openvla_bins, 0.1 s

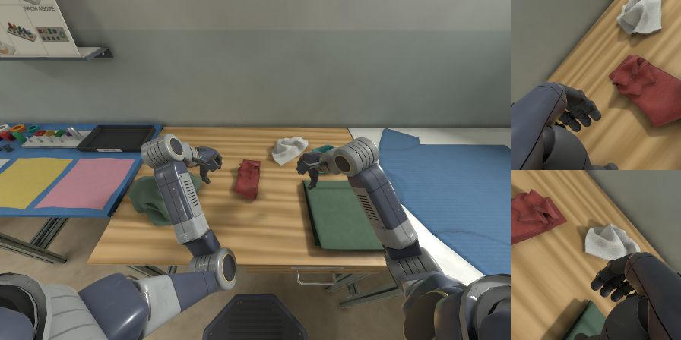R 172 28 616, 0 66 75, -25 -73 64, 55, tips 15 12 124, 21 82 125, 4 82 125, -13 82 122, -28 84 109. L -148 10 632, 2 63 78, -35 73 -59, 55, tips 15 -12 124, 21 -82 125, 4 -82 125, -12 -82 122, -28 -84 109. Base. Head 0 49. Camera 726, 0 -66 -75

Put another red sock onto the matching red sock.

128 128 128 128 128 128 145 128 128 128 128 128 128 128 128 128 128 128 128 128 128 128 129 128 128 128 128 128 131 128 124 128 128 132 128 128 131 128 128 131 128 129 131 128 128 128 128 128 128
